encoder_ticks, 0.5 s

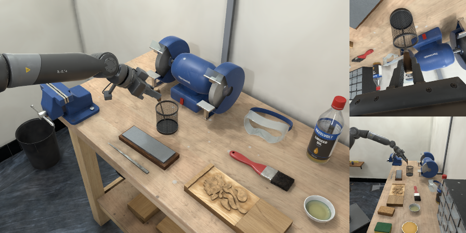R joints -8 37 -51 87 6 27 33, 678 -404 177, 33 -63 -70, 89 46 1, 19. Camera -214 -467 847, 76 0 -66, 0 -100 0
1957,2473,1473,3040,2115,2356,2420,19

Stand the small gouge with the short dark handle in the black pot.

1960,2492,1484,3070,2124,2309,2427,0
